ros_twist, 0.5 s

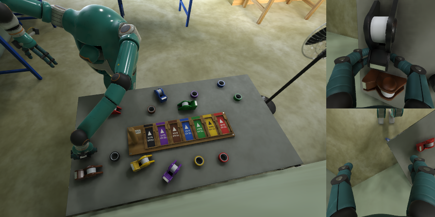R 352 -122 321, 0 0 -100, 0 100 0, 126, tips 0 -75 146, 12 74 147, -12 74 147. L 674 216 36, 18 -25 -95, -56 77 -31, 40, tips 0 29 145, 12 -29 146, -12 -28 146. Base. Camera 716 663 879, -48 -15 -87, -33 94 3

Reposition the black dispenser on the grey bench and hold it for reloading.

right_twist: {linear: {x: 0.000, y: 0.000, z: 0.000}, angular: {x: 0.00, y: 0.00, z: 0.00}}
right_gripper: {position: 0.126}
right_thumb: {thumb_x: 0.000, thumb_y: 0.000, thumb_z: 0.000}
right_index: {index_x: 0.000, index_y: 0.000, index_z: 0.000}
right_middle: {middle_x: 0.000, middle_y: 0.000, middle_z: 0.000}
left_twist: {linear: {x: -0.035, y: 0.018, z: 0.071}, angular: {x: 0.00, y: 0.00, z: 0.00}}
left_gripper: {position: 0.025}
left_thumb: {thumb_x: 0.000, thumb_y: 0.000, thumb_z: 0.000}
left_index: {index_x: 0.000, index_y: 0.000, index_z: 0.000}
left_middle: {middle_x: 0.000, middle_y: 0.000, middle_z: 0.000}
cmd_vel: {linear: {x: 0.000, y: 0.000}, angular: {z: 0.000}}
